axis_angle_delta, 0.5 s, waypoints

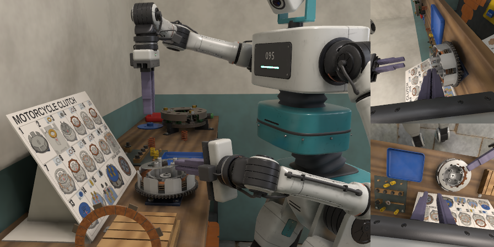R 488 -71 1040, 0 0 -100, 38 93 0, 26. L 442 99 922, 36 -92 -17, -6 16 -99, 2. Base. Camera 657 900 1196, -27 -94 -20, -96 28 -2

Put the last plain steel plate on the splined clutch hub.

right position: 0.0 0.0 0.0
left position: 0.0 0.0 -1.3; rotation: -0.11 0.99 0.00 0.5; gripper: 1.4
base: 0.0 0.0 0.0
